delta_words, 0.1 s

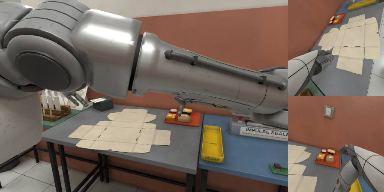R 185 286 796, -22 91 34, 52 -18 83, 104, tips 6 -38 115, 25 142 112, 7 143 112, -12 143 108. L -432 324 904, -20 97 -13, -80 -24 -56, 39, tips 30 -104 101, 28 -153 108, 5 -166 110, -19 -156 105. Base. Camera 1265, -1 28 96, 100 2 0

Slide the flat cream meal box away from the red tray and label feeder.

R left 24 down 18 away 18 tipnear 8 ccw 7 tipright 7t500499500m500500500r500500500 L right 0 open 1t500500500i500497496m500501500 B500500500
